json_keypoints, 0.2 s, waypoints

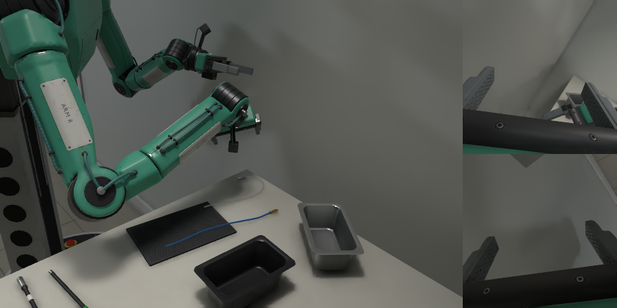R 528 -95 113, 16 64 -75, -97 -4 -24, 110. L 547 -2 268, 88 -46 -7, -43 -86 28, 110. Camera 414 -1172 659, 8 87 -49, 100 -8 3
{"right": {"points": [509.1, -172.4, 203.1, 591.5, -93.0, 128.8, 465.4, -97.8, 97.4]}, "left": {"points": [441.0, 54.2, 276.6, 519.0, -57.4, 286.2, 574.8, 54.3, 249.7]}}

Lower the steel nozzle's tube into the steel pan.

{"right": {"points": [507.5, -150.8, 195.5, 580.2, -61.7, 122.0, 475.2, -115.7, 67.7]}, "left": {"points": [440.9, 54.0, 276.7, 518.8, -57.6, 286.4, 574.7, 54.0, 250.0]}}
